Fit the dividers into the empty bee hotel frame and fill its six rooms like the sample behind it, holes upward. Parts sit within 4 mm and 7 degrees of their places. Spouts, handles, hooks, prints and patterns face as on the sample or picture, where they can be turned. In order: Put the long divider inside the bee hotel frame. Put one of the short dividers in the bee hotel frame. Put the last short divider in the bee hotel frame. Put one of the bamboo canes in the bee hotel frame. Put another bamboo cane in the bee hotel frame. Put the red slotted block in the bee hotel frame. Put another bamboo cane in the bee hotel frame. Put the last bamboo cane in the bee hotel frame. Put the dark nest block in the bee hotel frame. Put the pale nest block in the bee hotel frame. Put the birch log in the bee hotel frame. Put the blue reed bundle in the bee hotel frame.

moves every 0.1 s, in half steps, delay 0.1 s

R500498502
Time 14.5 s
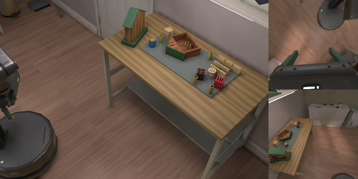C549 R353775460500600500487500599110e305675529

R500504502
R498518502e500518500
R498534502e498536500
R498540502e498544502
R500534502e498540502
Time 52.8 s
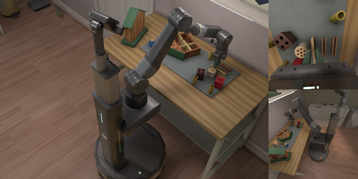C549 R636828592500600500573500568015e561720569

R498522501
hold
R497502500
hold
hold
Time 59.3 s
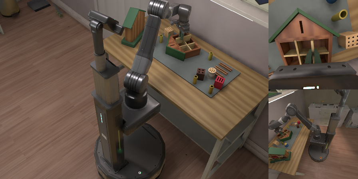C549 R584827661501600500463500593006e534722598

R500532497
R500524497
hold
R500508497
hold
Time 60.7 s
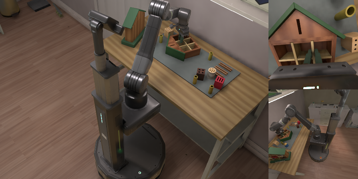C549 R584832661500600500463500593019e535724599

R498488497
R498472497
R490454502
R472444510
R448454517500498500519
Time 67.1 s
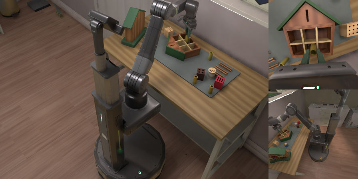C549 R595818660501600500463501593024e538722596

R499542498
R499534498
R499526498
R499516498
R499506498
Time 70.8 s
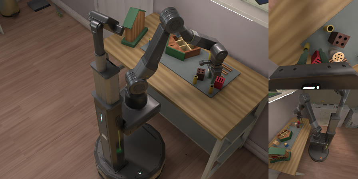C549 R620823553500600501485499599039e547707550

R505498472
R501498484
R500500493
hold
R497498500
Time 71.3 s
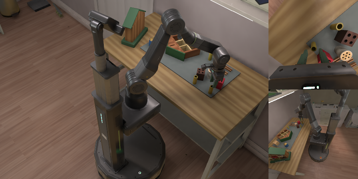C549 R622823547500600501486499599039e548708547

hold
hold
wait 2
R497500502
hold
hold
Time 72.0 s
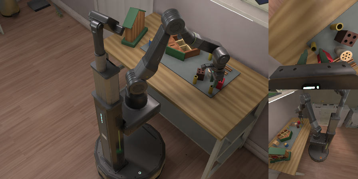C549 R622823547500600501486499599039e548708547

R498498501
hold
R498500501
R498514501
R498528504
R498530504
R498524501
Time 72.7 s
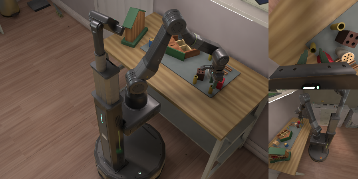C549 R622828548500600500486500599039e551709548

R497514500
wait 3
R498498501500500500481
hold
hold
R499498498
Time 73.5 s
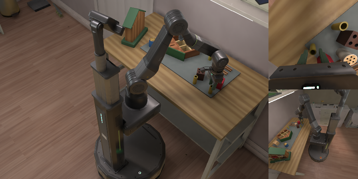C549 R622830548500600501486499599039e552710548

hold
hold
R498488501
R498468501499500498494
R498444504499502498500
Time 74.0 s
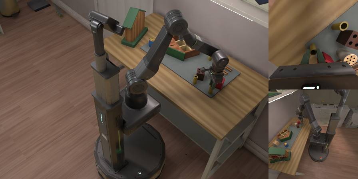C549 R622829548500600501486499599024e552710548

R494420509500504500500
R491414529500510500500
R485424555500520500500
R479448578500526503500
R476474595501528502500
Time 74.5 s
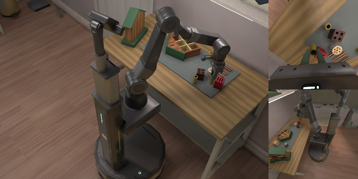C549 R620810554501600500494500600024e540705548

R474492602500530500500
R475498603500530500500
R475500603502530499500
R476500602502530499500
R475498600503530500500
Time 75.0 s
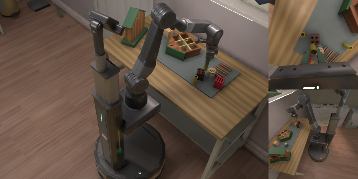C549 R614807581500600499522501598024e536704556

R474498602501530502500
R474498602500532500500
R474500602502532499500
R475500600502530499500
R475498600503530500500
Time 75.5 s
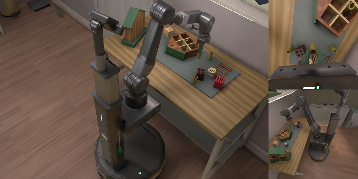C549 R607807609500600499549501587024e536707567

R475500600501530502500
R475498600500530500500
R475498600502530499500
R476500598502528499500
R479504588500524500500
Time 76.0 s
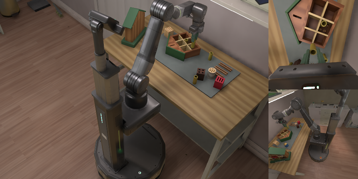C549 R600807639500600500573500568024e537714583

R483510573500516500500
R486514549503510500500
R491516526
R497510510
R500504500
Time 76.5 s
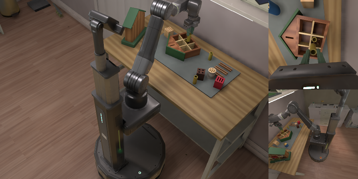C549 R597810654500600500580500560024e537718591

R500500497
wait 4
R500498497
hold
R499498496
hold
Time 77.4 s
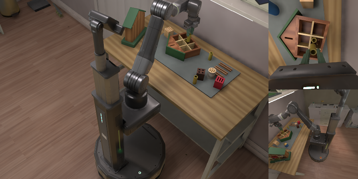C549 R597811654500600500580500560024e538719591

hold
R499498498500500497500
R499500498501500494500
R499506498502500496500
R500514497
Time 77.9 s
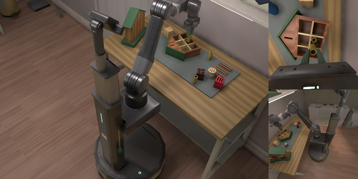C549 R597811654502600501580498560024e537718590

R500522497
R499530498
R499538498
R499544498
R499542498
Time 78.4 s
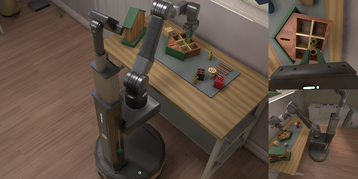C549 R597818654502600501580498560024e538720592

R499538498
R499526498
R500516497
R500508497
hold
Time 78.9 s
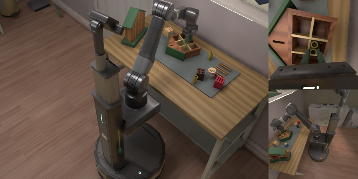C549 R597827654502600501580498560024e540722595

R499498498
hold
R499498498500500500510
R499498498500500500505
hold
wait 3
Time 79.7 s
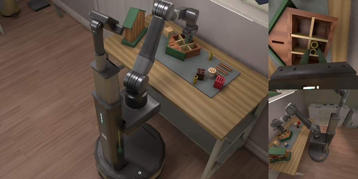C549 R597827654502600501580498560029e540722595

R500494497
R501478494
R506462484500498500500
R518462453500494500500
R533474421500492500536
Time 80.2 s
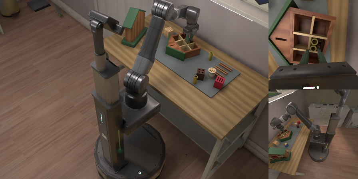C549 R599822649502600501579498561029e539719591

R542488402500488500500
R545498397500486500500
R544502396498486501500
R543502397498488501500
R543502397500488500500
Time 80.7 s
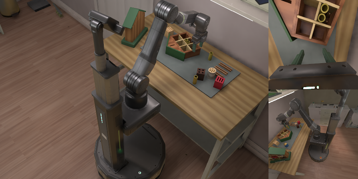C549 R610821625501600501572498570065e543715580

R543502397500486500500
R544502396498486501500
R545502397498488501500
R544502399498488501500
R543502397497486500500
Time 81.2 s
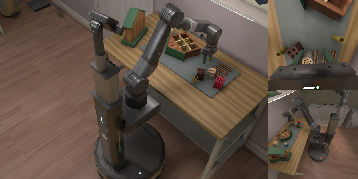C549 R622822597500600501563499578065e549713569

R543502397499486498500
R542502400500488500500
R541500405498488501500
R535502414497490500500
R526500436499494498500
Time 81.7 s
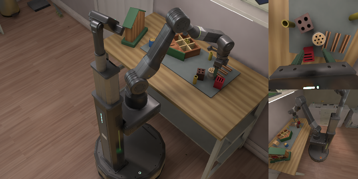C549 R634822571500600501553500585065e556714559

R515500458
R508498477
R504498488
hold
hold
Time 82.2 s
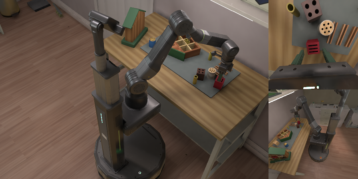C549 R637823562500600500552500586065e559715554

hold
hold
hold
R497498502
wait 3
R496514501500496500500
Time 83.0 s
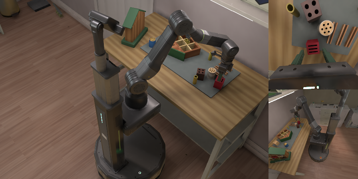C549 R637823562500600500552500586065e559715555

R497528502500494500500
R497532502
R497524500
R496514498
hold
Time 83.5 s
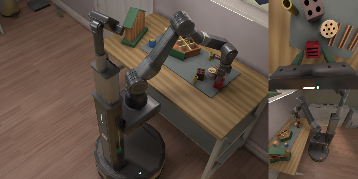C549 R637829563500600500549500587065e562717556

hold
hold
R498496501500500500479
hold
hold
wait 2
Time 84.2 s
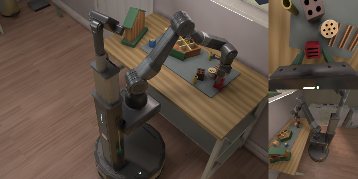C549 R637829563500600500549500587052e562717556

hold
R497488500
R497468500500500500492
R495438503500498500500
R491412511500496500500
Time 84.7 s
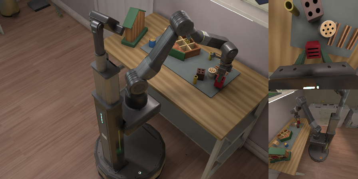C549 R637825563500600500549500587050e560716555

R480410531499490498500
R464426557500480500500
R450452579500474500500
R446478589500472500500
R442494595500472500500
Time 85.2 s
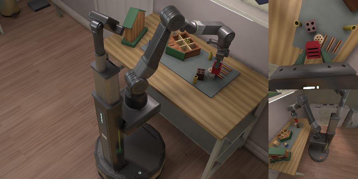C549 R629807577500600500535500594050e548709556

R442500595501472502500
R440498596501472502500
R441498593500474500500
R441498593502474499500
R442498595502472499500
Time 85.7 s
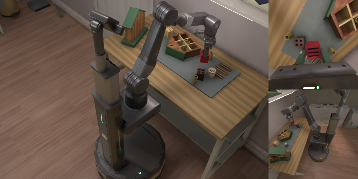C549 R614807602500600499510501600050e540708564

R442498595501472502500
R442498595501472502500
R442498595500472500500
R442498595500472500500
R443498593501472502500
